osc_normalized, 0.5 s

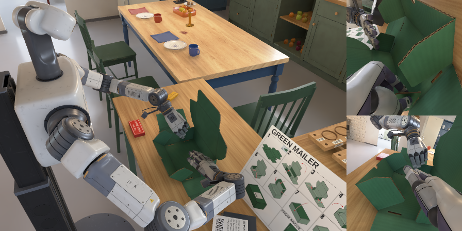R 474 -177 814, -35 42 -83, 20 91 37, 30, tips 55 104 75, 27 144 97, 4 154 102, -18 145 98, -40 123 85. L 529 72 819, 48 -2 -88, 3 100 0, 0, tips 16 -42 123, 16 -53 125, 6 -45 63, -10 -43 56, -22 -42 51. Base. Camera 123 -854 1700, 29 74 -60, 93 -38 -2

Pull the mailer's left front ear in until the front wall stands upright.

[0.001, 0.012, -0.037, 0.003, 0.004, 0.001, 0.38, 0.000, 0.000, 0.000, 0.000, 0.000, 0.000, 0.000, 0.000, 0.000, 0.000, 0.000, 0.000, -0.006, 0.002, -0.001, 0.000, 0.000, 0.000, 0.000, 0.000, 0.000, 1.00, 0.001, 0.009, 0.005, -0.001, 0.010, -0.006, 0.000, 0.000, 0.000, 0.000, 0.000, 0.000, 0.000, 0.000, 0.000, 0.000, 0.000, 0.000]
